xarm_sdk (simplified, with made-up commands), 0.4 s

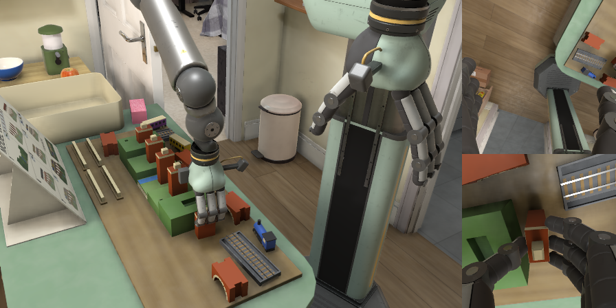R 478 -113 77, 0 0 -100, 45 89 0, 17, tips 0 -19 144, 23 15 147, 0 16 146, -23 15 147. L 563 254 444, 0 0 -100, 0 -100 0, 126, tips 0 76 145, 23 -74 147, 0 -74 147, -23 -74 147. Base. Camera 1055 432 729, -66 -54 -53, -65 76 2
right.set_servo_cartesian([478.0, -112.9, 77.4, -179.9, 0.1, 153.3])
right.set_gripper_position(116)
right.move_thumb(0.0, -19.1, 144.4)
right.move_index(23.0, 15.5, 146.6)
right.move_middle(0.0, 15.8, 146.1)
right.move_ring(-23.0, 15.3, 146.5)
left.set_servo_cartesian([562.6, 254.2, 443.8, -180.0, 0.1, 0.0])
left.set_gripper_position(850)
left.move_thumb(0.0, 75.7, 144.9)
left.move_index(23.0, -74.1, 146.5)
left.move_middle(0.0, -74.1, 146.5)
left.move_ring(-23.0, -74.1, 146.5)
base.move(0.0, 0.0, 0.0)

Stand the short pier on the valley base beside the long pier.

right.set_servo_cartesian([478.1, -112.6, 91.8, -179.9, 0.1, 153.3])
right.set_gripper_position(18)
right.move_thumb(0.0, 2.7, 134.1)
right.move_index(23.0, 3.4, 141.8)
right.move_middle(0.0, 3.0, 141.3)
right.move_ring(-23.0, 3.3, 141.8)
left.set_servo_cartesian([562.7, 254.3, 443.8, -180.0, 0.1, 0.0])
base.move(0.2, -0.1, 0.0)
